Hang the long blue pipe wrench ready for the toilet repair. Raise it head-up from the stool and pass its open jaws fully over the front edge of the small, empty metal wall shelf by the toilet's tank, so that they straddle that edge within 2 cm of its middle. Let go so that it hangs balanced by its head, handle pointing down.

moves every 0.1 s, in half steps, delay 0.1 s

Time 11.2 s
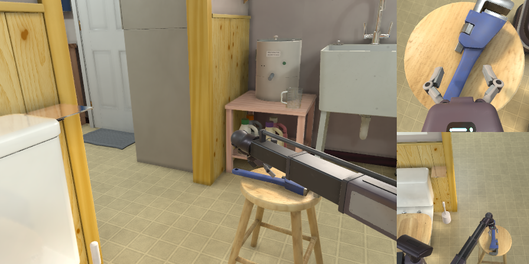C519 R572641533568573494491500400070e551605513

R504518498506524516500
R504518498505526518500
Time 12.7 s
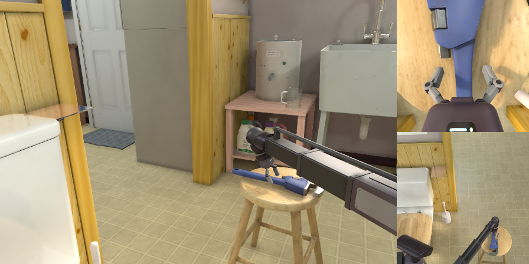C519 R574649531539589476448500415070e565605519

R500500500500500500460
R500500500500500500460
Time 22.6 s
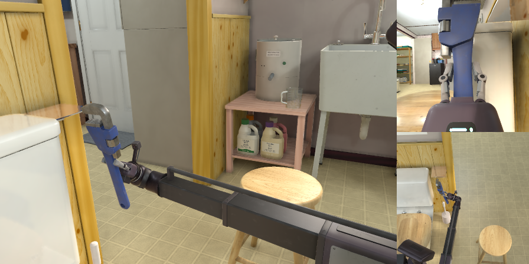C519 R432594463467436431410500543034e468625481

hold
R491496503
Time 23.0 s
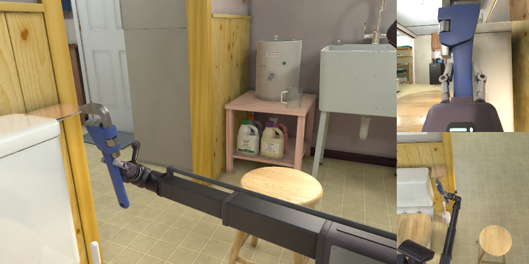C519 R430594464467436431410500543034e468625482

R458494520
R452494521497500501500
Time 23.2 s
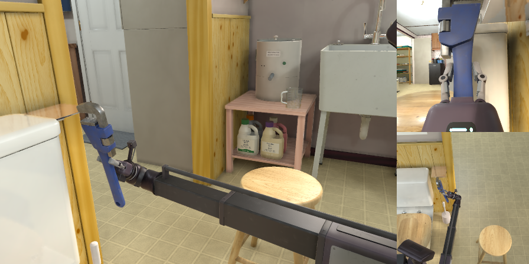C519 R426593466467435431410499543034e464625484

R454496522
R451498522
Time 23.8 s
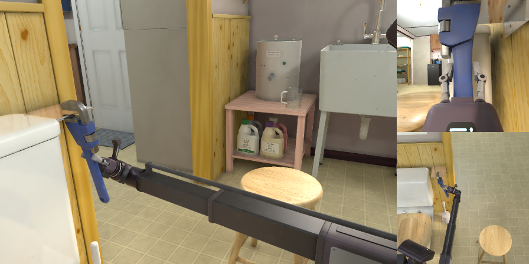C519 R411593473467435432410500543034e449625491

R487498505
R495500504503500499500
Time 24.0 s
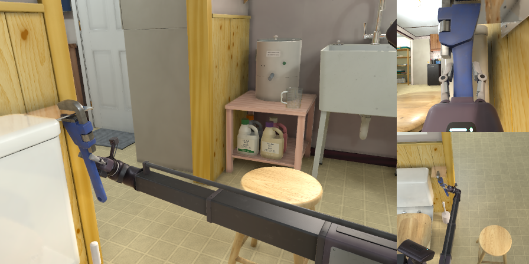C519 R409593474467435432410500543034e446625492

R501504506506500499500
R504506508505502496500
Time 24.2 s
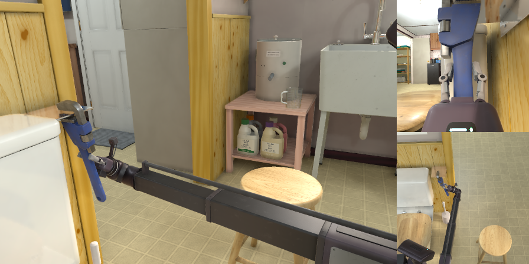C519 R409594475467436430410499543034e445625493

R506506506505502496500
R499504497504500498500
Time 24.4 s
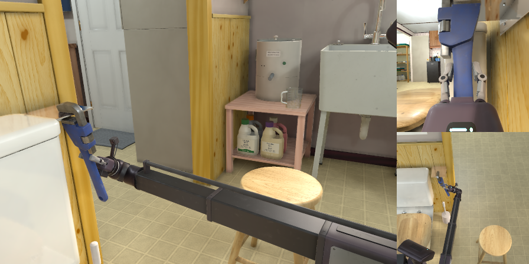C519 R410595475466438429410499544034e446625494

R493506486504498498500
R490506476504500498500
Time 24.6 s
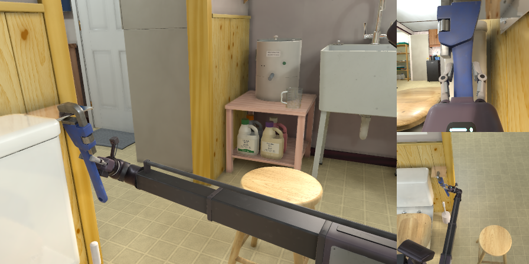C519 R409595475466439428410499544034e447625495

R489506473504500498500
R490504476
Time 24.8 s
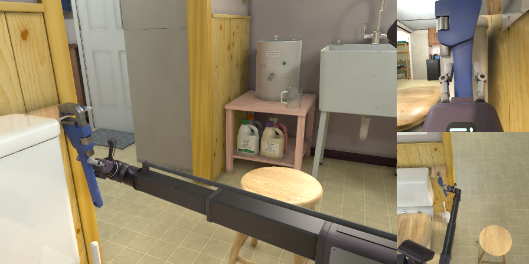C519 R408596472465441428410500544034e446625493

R491502482
R495500489
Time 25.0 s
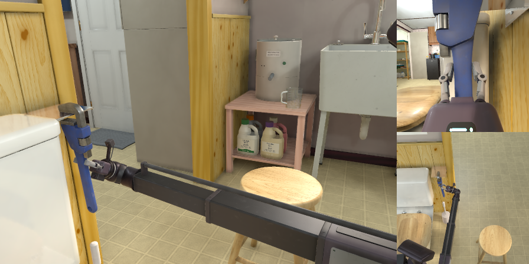C519 R407596470465441427410500544034e445625491

R498500496
hold
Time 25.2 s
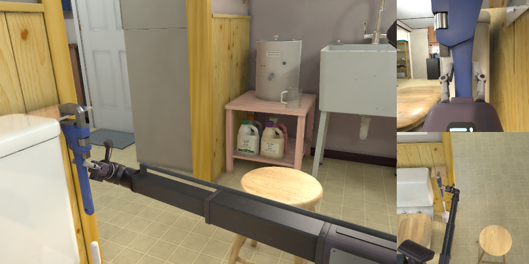C519 R406596469465442427410500543034e444625489

hold
R499500497
R499500494
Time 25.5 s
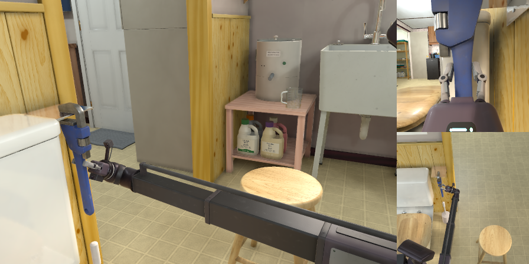C519 R406596469465442427410499543034e444625490

hold
R500502500502500501536
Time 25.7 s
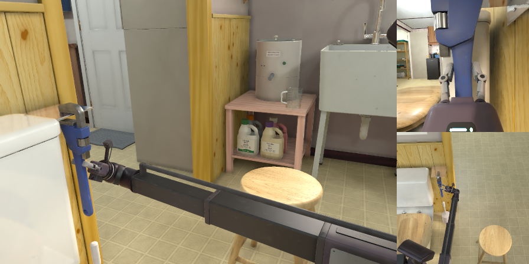C519 R406596468465442427410500543034e444625489

hold
R500502500500500500500
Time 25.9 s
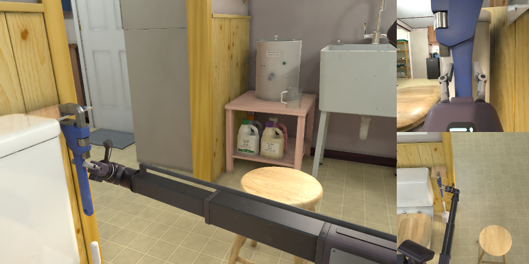C519 R406597468465442426410499543039e444625489

hold
hold
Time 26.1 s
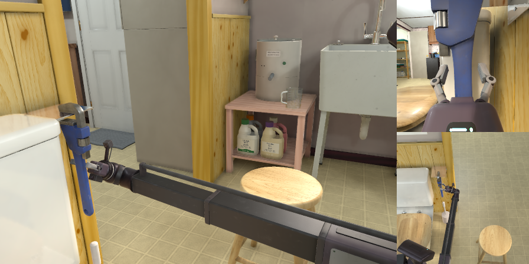C519 R406597468465442426410499543061e444625489

hold
R501500503
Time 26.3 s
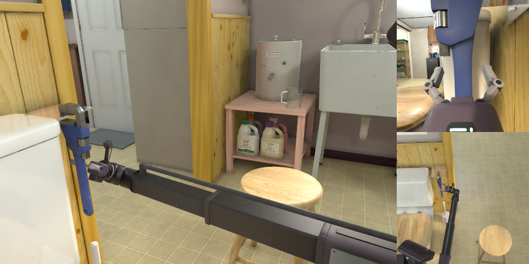C519 R406597468465442426410499543070e444625489

R507500514
R516500533
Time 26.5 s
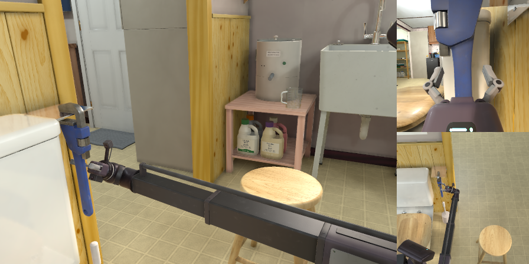C519 R406597468465442426410499543070e444625489

R527500552
R538500565
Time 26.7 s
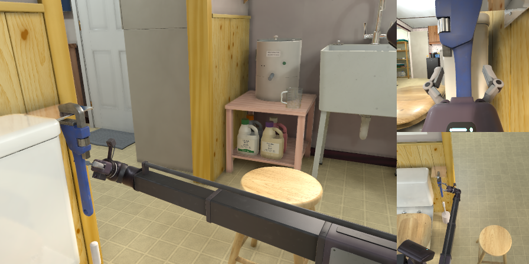C519 R409597473465442426410499543070e445625492

R551500564
R562500551
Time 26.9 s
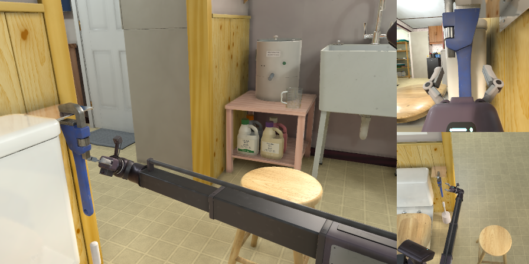C519 R413597480465442426410499543070e449625499

R572500525
R578500502
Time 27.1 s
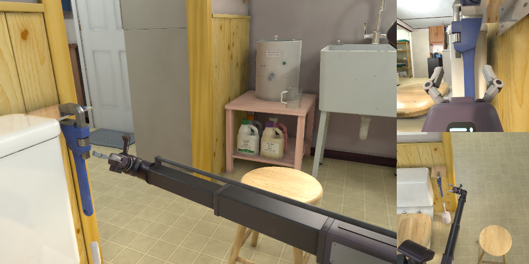C519 R420597485465442426410499544070e455625504

R566498489
R542500488
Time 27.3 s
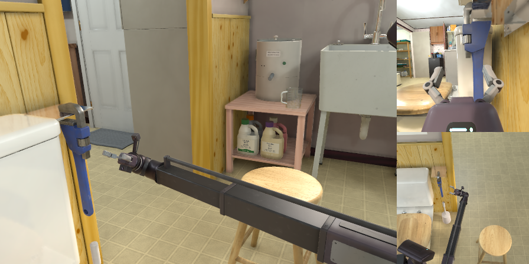C519 R429597485465442426410499544070e463625504

R518500491500500500500
hold
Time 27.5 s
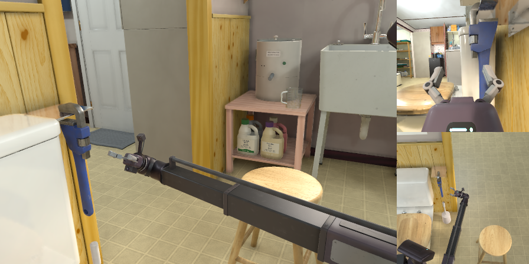C519 R433597483465442426410499544070e468625502

hold
hold
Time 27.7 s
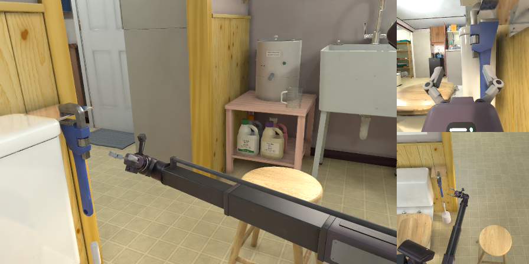C519 R433597483465442427410499544070e469625502

hold
hold
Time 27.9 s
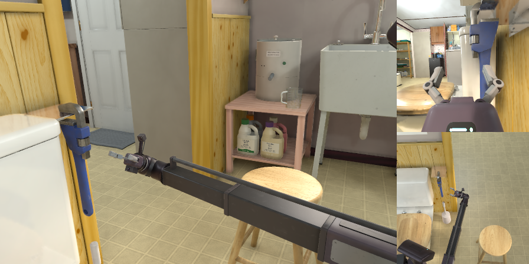C519 R433597483465442426410499544070e469625502

hold
hold
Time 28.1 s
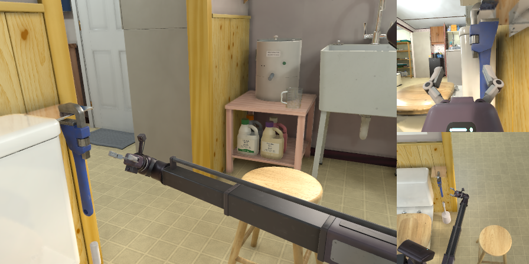C519 R433597483465442426410499544070e469625502

hold
hold
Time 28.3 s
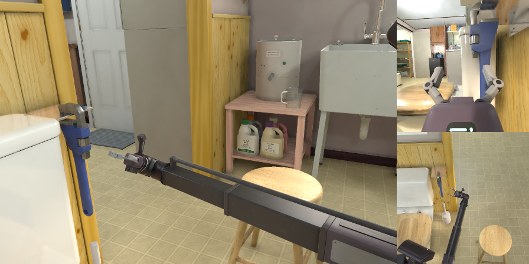C519 R433597483465442426410499544070e469625502

done
